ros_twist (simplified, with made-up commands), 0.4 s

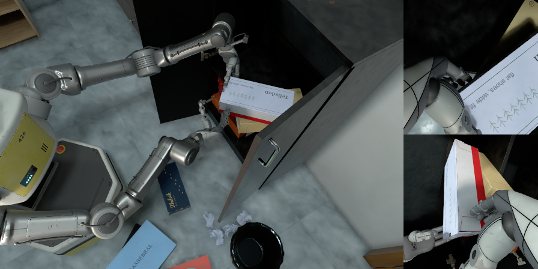R 659 404 649, -18 97 13, 83 22 -51, 104, tips 9 -10 133, 25 113 135, 6 112 136, -11 113 131. L 700 540 656, 16 -76 -62, -22 -64 73, 104, tips 9 10 133, 25 -110 136, 6 -112 135, -11 -113 131. Camera 735 -185 1608, -9 43 -90, 97 25 2

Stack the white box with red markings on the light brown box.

right_twist: {linear: {x: 0.005, y: 0.027, z: 0.002}, angular: {x: 0.00, y: -0.01, z: 0.04}}
right_gripper: {position: 0.104}
right_thumb: {thumb_x: 0.000, thumb_y: 0.000, thumb_z: 0.000}
right_index: {index_x: 0.000, index_y: 0.000, index_z: 0.000}
right_middle: {middle_x: 0.000, middle_y: 0.003, middle_z: -0.001}
right_ring: {ring_x: 0.000, ring_y: 0.000, ring_z: 0.000}
left_twist: {linear: {x: -0.003, y: -0.034, z: 0.001}, angular: {x: -0.01, y: -0.01, z: 0.05}}
left_gripper: {position: 0.096}
left_thumb: {thumb_x: 0.000, thumb_y: 0.000, thumb_z: 0.000}
left_index: {index_x: 0.000, index_y: 0.000, index_z: 0.000}
left_middle: {middle_x: 0.000, middle_y: 0.000, middle_z: 0.000}
left_ring: {ring_x: 0.000, ring_y: 0.000, ring_z: 0.000}
